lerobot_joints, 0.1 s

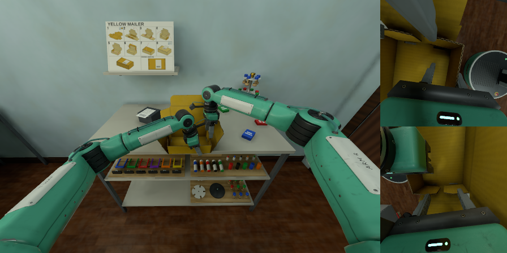R joints 93 20 -90 69 97 -97 -48, 686 -102 881, -11 -1 -99, 99 12 -11, 70. L joints 74 17 -73 88 79 -81 -22, 617 -49 816, 4 -35 -94, -100 -3 -3, 43. Torso joints 491. Base. Head 0 35. Camera 139 0 1299, 82 0 -57, 0 -100 0
{"right_j1.pos": 93.3, "right_j2.pos": 19.8, "right_j3.pos": -89.8, "right_j4.pos": 69.0, "right_j5.pos": 96.8, "right_j6.pos": -97.0, "right_j7.pos": -47.6, "right_grip.pos": 63, "left_j1.pos": 73.5, "left_j2.pos": 17.2, "left_j3.pos": -72.9, "left_j4.pos": 87.6, "left_j5.pos": 79.4, "left_j6.pos": -81.1, "left_j7.pos": -22.1, "left_grip.pos": 39, "t1.pos": 490.9, "forward.pos": 0.0, "left.pos": 0.0, "turn_left.pos": 0.0, "pan.pos": -0.1, "tilt.pos": 34.9}

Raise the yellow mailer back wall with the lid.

{"right_j1.pos": 92.1, "right_j2.pos": 21.7, "right_j3.pos": -90.1, "right_j4.pos": 74.0, "right_j5.pos": 94.6, "right_j6.pos": -94.0, "right_j7.pos": -46.3, "right_grip.pos": 62, "left_j1.pos": 72.9, "left_j2.pos": 16.6, "left_j3.pos": -73.1, "left_j4.pos": 85.8, "left_j5.pos": 80.2, "left_j6.pos": -81.3, "left_j7.pos": -23.0, "left_grip.pos": 39, "t1.pos": 489.6, "forward.pos": 0.2, "left.pos": 0.0, "turn_left.pos": 0.0, "pan.pos": -0.2, "tilt.pos": 35.0}
